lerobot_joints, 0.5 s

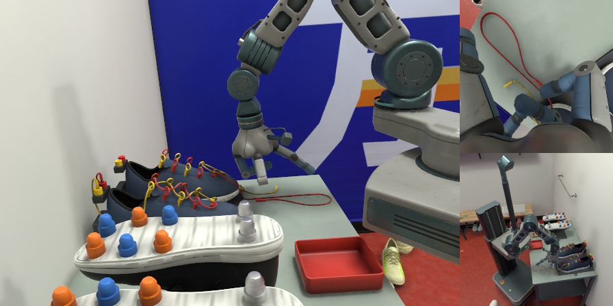R joints 23 -65 30 119 2 38 -10, 446 137 46, -8 -10 -99, 62 77 -12, 83, tips 0 -125 136, 21 0 124, 0 -23 98, -21 0 125. Torso joints 572. Base. Camera -122 708 433, 72 -60 -34, -66 -75 -7
{"j1.pos": 22.8, "j2.pos": -65.1, "j3.pos": 30.0, "j4.pos": 119.2, "j5.pos": 1.6, "j6.pos": 37.8, "j7.pos": -9.6, "grip.pos": 52, "thumb_x.pos": 0.0, "thumb_y.pos": -125.2, "thumb_z.pos": 136.4, "index_x.pos": 20.6, "index_y.pos": 0.0, "index_z.pos": 124.4, "middle_x.pos": 0.0, "middle_y.pos": -23.5, "middle_z.pos": 98.4, "ring_x.pos": -20.8, "ring_y.pos": 0.0, "ring_z.pos": 124.9, "t1.pos": 572.1, "forward.pos": 0.0, "left.pos": 0.0, "turn_left.pos": 0.0}

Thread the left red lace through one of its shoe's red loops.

{"j1.pos": 25.1, "j2.pos": -68.2, "j3.pos": 38.3, "j4.pos": 119.7, "j5.pos": 1.3, "j6.pos": 29.1, "j7.pos": -8.5, "grip.pos": 51, "thumb_x.pos": 0.0, "thumb_y.pos": -126.5, "thumb_z.pos": 135.6, "index_x.pos": 20.4, "index_y.pos": 0.0, "index_z.pos": 124.3, "middle_x.pos": 0.0, "middle_y.pos": -23.1, "middle_z.pos": 98.8, "ring_x.pos": -20.7, "ring_y.pos": 0.0, "ring_z.pos": 125.3, "t1.pos": 572.4, "forward.pos": 0.0, "left.pos": 0.0, "turn_left.pos": 0.0}
